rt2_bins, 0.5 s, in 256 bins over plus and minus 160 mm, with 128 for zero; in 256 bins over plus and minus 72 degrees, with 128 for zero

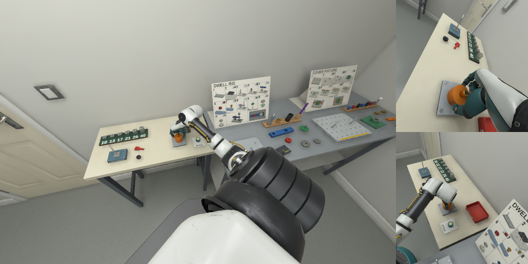R 489 -364 47, 0 -1 -100, 81 58 -1, 30, tips 15 16 124, 15 78 125, 6 45 63, -10 43 56, -22 42 51. Base. Head -47 49. Camera 44 -63 694, 44 -48 -76, -74 -68 0

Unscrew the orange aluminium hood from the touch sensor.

0 129 128 129 128 128 214 215 128 126 128 127 130 129 128 128 128 128 128 128 128 128 128 128 128 128 128 128
